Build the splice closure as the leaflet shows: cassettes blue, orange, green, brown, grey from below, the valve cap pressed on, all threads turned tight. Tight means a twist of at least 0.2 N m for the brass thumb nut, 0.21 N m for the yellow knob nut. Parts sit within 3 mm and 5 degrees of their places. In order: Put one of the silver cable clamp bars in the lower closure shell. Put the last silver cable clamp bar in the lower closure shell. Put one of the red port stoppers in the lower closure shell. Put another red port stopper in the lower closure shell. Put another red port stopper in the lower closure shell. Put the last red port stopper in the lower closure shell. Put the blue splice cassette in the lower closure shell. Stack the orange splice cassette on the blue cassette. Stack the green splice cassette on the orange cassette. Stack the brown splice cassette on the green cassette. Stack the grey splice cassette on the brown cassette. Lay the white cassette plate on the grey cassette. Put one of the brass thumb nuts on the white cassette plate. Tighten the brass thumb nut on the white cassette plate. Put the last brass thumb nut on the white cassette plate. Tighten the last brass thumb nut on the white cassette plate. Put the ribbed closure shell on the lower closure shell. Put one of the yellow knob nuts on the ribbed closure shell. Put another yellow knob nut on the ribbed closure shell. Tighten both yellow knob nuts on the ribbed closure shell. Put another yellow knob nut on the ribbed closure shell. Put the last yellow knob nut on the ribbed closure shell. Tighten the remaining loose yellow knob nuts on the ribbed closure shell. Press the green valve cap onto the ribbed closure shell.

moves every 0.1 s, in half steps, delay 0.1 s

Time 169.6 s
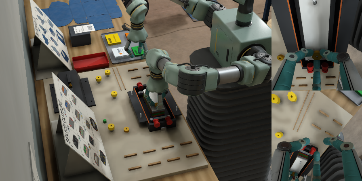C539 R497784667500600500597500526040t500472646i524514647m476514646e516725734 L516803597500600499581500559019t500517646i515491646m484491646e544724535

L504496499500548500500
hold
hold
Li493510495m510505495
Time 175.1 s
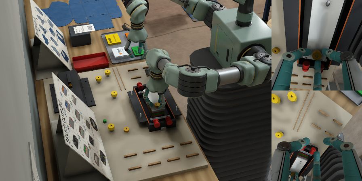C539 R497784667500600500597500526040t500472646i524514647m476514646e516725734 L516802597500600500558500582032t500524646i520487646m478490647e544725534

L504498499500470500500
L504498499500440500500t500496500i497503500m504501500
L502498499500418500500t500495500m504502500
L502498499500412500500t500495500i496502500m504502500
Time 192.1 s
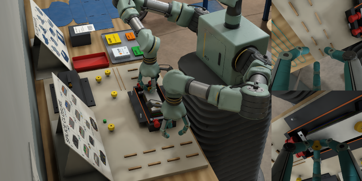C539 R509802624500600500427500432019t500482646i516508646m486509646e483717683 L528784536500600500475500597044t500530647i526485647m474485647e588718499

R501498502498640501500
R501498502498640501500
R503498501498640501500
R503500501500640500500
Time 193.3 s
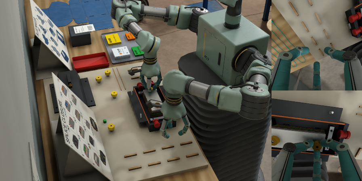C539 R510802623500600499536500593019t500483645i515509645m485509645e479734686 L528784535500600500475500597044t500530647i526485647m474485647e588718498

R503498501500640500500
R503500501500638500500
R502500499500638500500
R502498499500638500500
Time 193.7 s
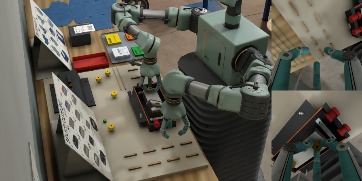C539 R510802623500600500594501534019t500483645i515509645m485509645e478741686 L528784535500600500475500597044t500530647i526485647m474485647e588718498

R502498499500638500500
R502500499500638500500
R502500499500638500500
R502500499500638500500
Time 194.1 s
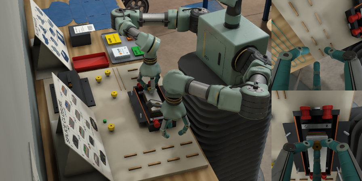C539 R510802623500600500592500460019t500483645i515509645m486509645e478746685 L528784536500600500475500597044t500530647i526485647m474485647e588718498

R502498499500630500500
R502498499498592501500
hold
hold
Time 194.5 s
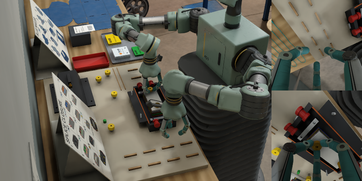C539 R509802623500600500544500410019t500483646i515509645m485509645e478753685 L528784536500600500475500597044t500530647i526485647m474485647e588718498

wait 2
Rt500504498i494497497m505498498
Rt500501500i499500500m501500500
Rt500499500i501501500m499501500
R502500499t500497500i502502500m498502500
Rt500497500i503502500m497502500
hold
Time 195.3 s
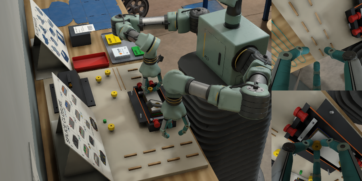C539 R509802623499600500542500409023t500480646i517510646m484510646e478753685 L528784536500600500475500597044t500530647i526485647m474485647e588718498

Ri501501500
Rt500499500i501501500m498501500
R501498504500476500500t500498500i501501500m498501500
R501498504500432500500i502501501m498501501
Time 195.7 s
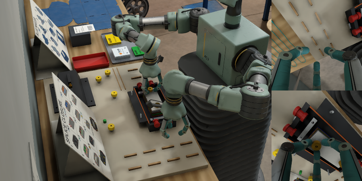C539 R510802623500600500545500411029t500478646i520511646m481512646e478753685 L528784535500600500475500597044t500530647i526485647m474485647e588718498

R501498504500394500500m498501501
R503498503500374500500t500499501
R503498503500368500500m499500500
R503498503500368500500
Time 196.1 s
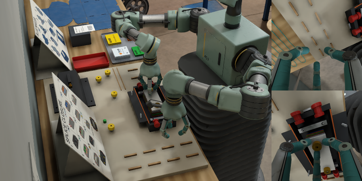C539 R510802623500600500588500453032t500476647i521512647m480512647e478749685 L528784535500600500475500597044t500530647i526485647m474485647e588718498

R501498504500368500500
R501498504500368500500
R501498502500368500500
R501498502500368500500
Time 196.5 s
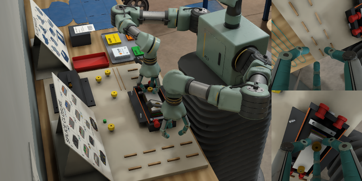C539 R510803623500600500591500542032t500476647i521512647m479512646e479740686 L528784535500600500475500597044t500530647i526485647m474485647e588718498

R501498502500368500500
R503498501500368500500e504460499
R503496501500368500500
R503496501500368500500
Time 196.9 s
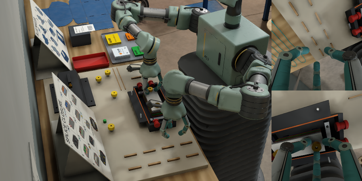C539 R510803623500600500541500591032t500476647i521512647m479512646e479735686 L528784535500600500475500597044t500530647i526485647m474485647e588718498

R501498502500368500500
R501498502500368500500
R501498502500368500500
R503498501500368500500
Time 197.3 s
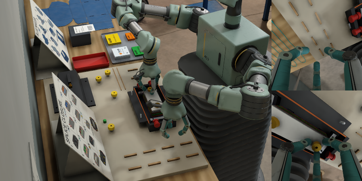C539 R510802623500600500452500588032t500476647i521512647m479512646e480728685 L528784535500600500475500597044t500530647i526485647m474485647e588718498

R503498501498368501500
R503498501500368500500
R501498504500368500500
R501496502500368500500
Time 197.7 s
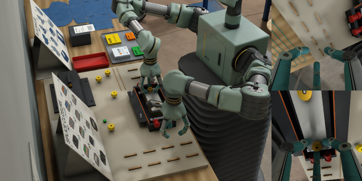C539 R510803623500600500403500525032t500476647i521512647m479512646e481723684 L528784535500600500475500597044t500530647i526485647m474485647e588718498

R501498502500368500500t500506500i495497500m504498500
R501498502500368500500
R503498501500368500500t500506500m504498500
R503498501500368500500t500501500i496498500m504497500
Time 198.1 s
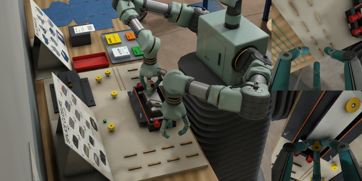C539 R510802623500600500416500446023t500481647i517510647m482510646e483719683 L528784535500600500475500597044t500530647i526485647m474485647e588718498

R501498502500416500500t500503499i497498499m502498499
R501498502500506500500t500507497i493495496m506496497
R501498502500586500500t500511495i489492493m510495494e496512501
R501498502500628500500t500507497i492495496m507497497
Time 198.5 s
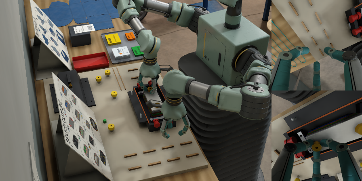C539 R510803623500600500424500435020t500483647i516509646m484509646e483718683 L528784535500600500475500597044t500530647i526485647m474485647e588718498

R501496502500636500500t500507497i492496496m506496497
R501496502500638500500t500508496i490495495m507495496
R501496502500638500500t500509496i489494494m508494496
R501496502500638500500i488494493m509494495
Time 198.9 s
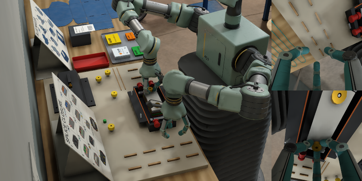C539 R510803623500600500400500503019t500483646i516508646m485509646e482721684 L528784535500600500475500597044t500530647i526485647m474485647e588718498

R501496502498638501500i488494494
R503496503498638501500
R503496503500638500500
R503496503500638500500
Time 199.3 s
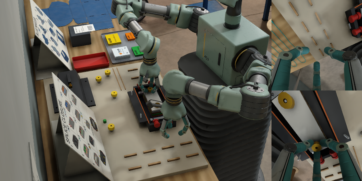C539 R510803623500600500445501584019t500483646i516508646m485509645e480728685 L528784535500600500475500597044t500530647i526485647m474485647e588718498

R503496501500638500500e495524504
R503496501500638500500
R503496501500638500500
R503496501500638500500m508493496
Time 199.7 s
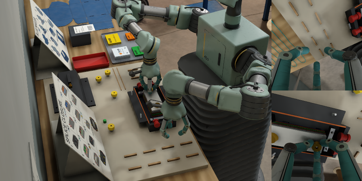C539 R510803623500600500527500596019t500483646i516508646m485510645e479733686 L528784536500600500475500597044t500530647i526485647m474485647e588718499

R503496501500638500500
R503496501500638500500
R503496501500638500500
R503496501500638500500
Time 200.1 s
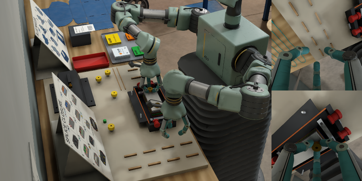C539 R510803623500600500585500552019t500483646i516509646m485509646e479738686 L528784536500600500475500597044t500530647i526485647m474485647e588718499

R501496502500638500500
R501496502500638500500
R501496502500638500500
R503496501500638500500
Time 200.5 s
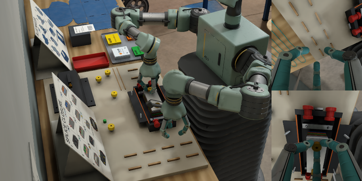C539 R510803624500600500592500460019t500483646i515509646m485509646e478747686 L528784535500600500475500597044t500530647i526485647m474485647e588718499

R501496502500638500500
R501496502500638500500
R501496502500612500500
R503496501500566500500
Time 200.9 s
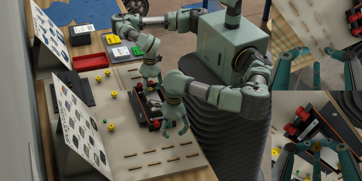C539 R510803623500600500533500405019t500483646i516509646m485509646e478754685 L528784535500600500475500597044t500530647i526485647m474485647e588718499

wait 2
R501496502
hold
Rt500505498i494497497m504496498
Rt500499500i499500500m501500500
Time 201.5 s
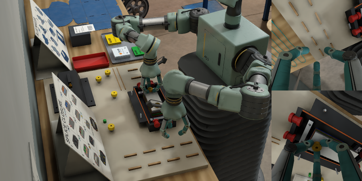C539 R510803623500600500522500403020t500483647i516509647m484510646e479755685 L528784535500600500475500597044t500530647i526485647m474485647e588718499

Rt500498500i501501500m499501500
Rt500497500i502501500m497501500
Rt500497500i503502500m496502500
Rt500495500i504502500m495502500
Rm497501500
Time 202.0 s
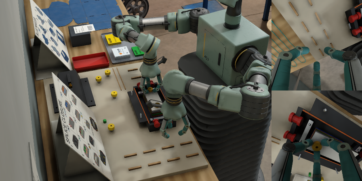C539 R510802623500600500522500403028t500478647i519511647m481512646e479755685 L528784535500600500475500597044t500530647i526485647m474485647e588718499

Ri502501500m498501500
hold
hold
R503498501500476500500
R503498501500430500500
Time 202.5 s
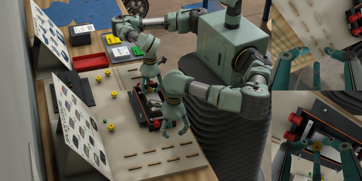C539 R510802623500600500523500403033t500476647i521512647m479512646e479755685 L528784535500600500475500597044t500530647i526485647m474485647e588718499

R503498501500388500500
R501498502500368500500
R501498502500364500500
R501498502500364500500
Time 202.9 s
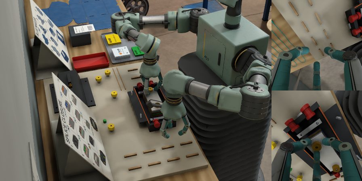C539 R510803623500600500578500437033t500476647i521512647m479512646e478748686 L528784535500600500475500597044t500530647i526485647m474485647e588718499

R503498501500364500500
R503496503500364500500
R503496503500362500500
R501496502500362500500
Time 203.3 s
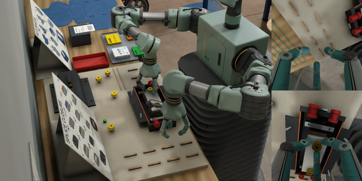C539 R510803623500600500600500506033t500476647i521512647m479512646e478743686 L528784535500600500475500597044t500530647i526485647m474485647e588718499

R501498502500362500500
R501498502500364500500
R503498501500364500500
R503498501500362500500
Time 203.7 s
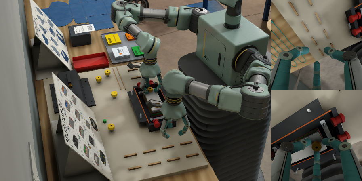C539 R510803624500600500553500585033t500476647i521512647m479512646e479734686 L528784535500600500475500597044t500530647i526485647m474485647e588718499

R503498501500362500500
R501498502500362500500
R501496502500364500500e507464496
R501498502500364500500
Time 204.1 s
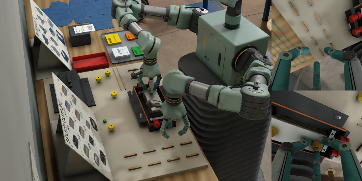C539 R510803623500600500470500595033t500476647i521512647m479512646e480729685 L528784535500600500475500597044t500530647i526485647m474485647e588718499

R501496502500364500500
R503498501500362500500
R503498503500362500500
R501498502500362500500
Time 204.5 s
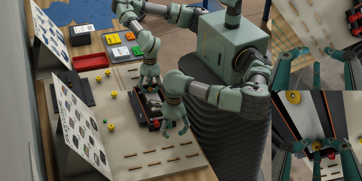C539 R510802623499600500409500541033t500476647i521512647m479512646e481723684 L528784535500600500475500597044t500530647i526485647m474485647e588718499

R501498502500364500500t500505500i495498500m504498500
R501498502500364500500
R503498501500362500500t500505500i495497500m504498500
R503498501500362500500t500504500i496497500m504497500
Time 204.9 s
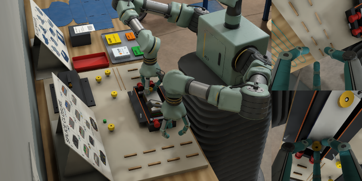C539 R510803623500600500409500459025t500480647i517510647m482511646e483719683 L528784535500600500475500597044t500530647i526485647m474485647e588718498

R503498501500414500500t500502499i498498499m502499499
R501498502500504500500t500505498i494496497m506496497
R501498502500586500500t500508496i490493494m510494495
R501496502500626500500m509495495e494520502
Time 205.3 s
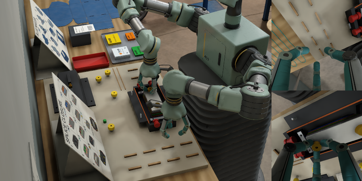C539 R510803623500600500429500429021t500482646i515509646m484510646e483718683 L528784535500600500475500597044t500530647i526485647m474485647e588718498

R501496504500636500500i491495495
R503496503500638500500t500508496i489494494m509494495
R503496503500638500500
R503496501500638500500m508493495
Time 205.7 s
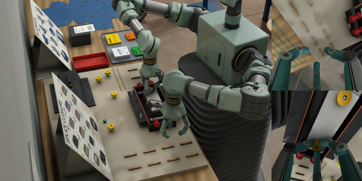C539 R510803623500600500400500505019t500483646i515508646m485510645e481722684 L528784535500600500475500597044t500530647i526485647m474485647e588718498

R503496501500638500500
R503496501498638501500
R503496501498638501500
R503496501500638500500e495524504
